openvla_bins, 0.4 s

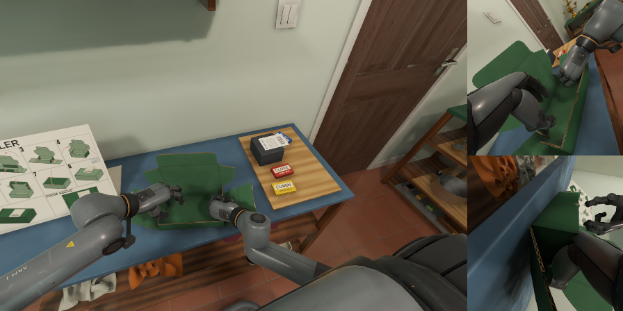R -46 164 721, -3 -31 95, -100 4 -2, 0, tips 15 34 109, 24 50 109, 6 45 64, -14 43 57. L -195 163 610, 16 53 83, -64 70 -32, 41, tips 17 -18 124, 26 -76 125, 6 -76 125, -13 -40 67. Base. Camera 1448, 0 -68 -73

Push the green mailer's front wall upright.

128 128 128 128 128 128 0 128 128 128 128 128 128 128 128 128 128 128 128 104 130 139 132 165 165 110 128 128 128 128 128 128 128 128 128 128 128 128 128 128 128
